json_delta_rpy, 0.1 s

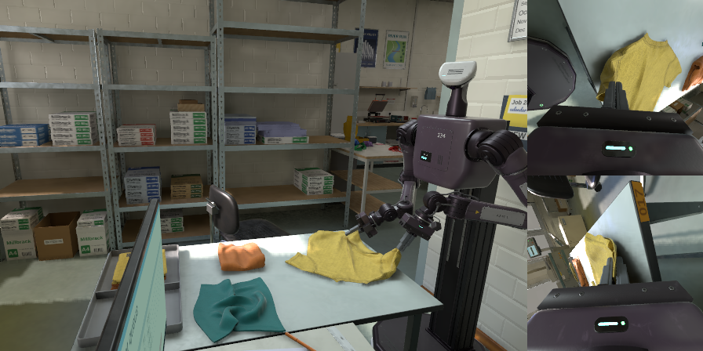R 361 -205 19, 76 -30 -58, -54 21 -81, 4. L 329 122 108, 44 -15 -88, 84 -28 47, 0. Base. Camera 1134 1093 662, -26 -94 -24, -97 26 2

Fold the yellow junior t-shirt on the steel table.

{"right": {"grip": 0.20}, "left": {"grip": 0.01}}
